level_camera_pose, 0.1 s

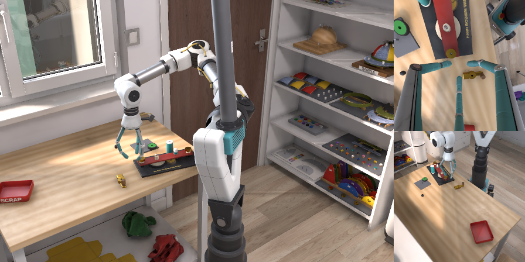R -258 984 1553, -1 100 0, -26 0 -97, 45, tips 0 -30 199, 25 15 199, -25 14 199. Base. Camera 1854, 0 49 87, 100 -1 0
R435746638499600500474500403045t500500500i500500500m500500500 B500500500

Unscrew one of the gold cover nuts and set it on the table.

R442750646500600500444500417048t500499500i502501501m498502501
